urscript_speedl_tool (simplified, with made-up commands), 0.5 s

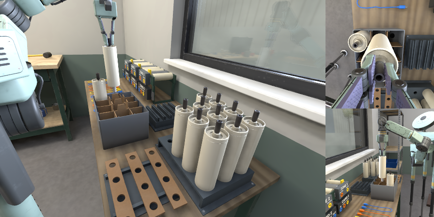R -241 43 751, 1 100 1, 89 -1 45, 13. Base. Camera 403, 2 44 90, 100 -5 0

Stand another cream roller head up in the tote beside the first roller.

speedl(in_tool([0.006, 0.002, 0.039, 0.03, -0.02, 0.00]), a=5)
rq_move(255)
set_base([0.000, 0.000, 0.000])
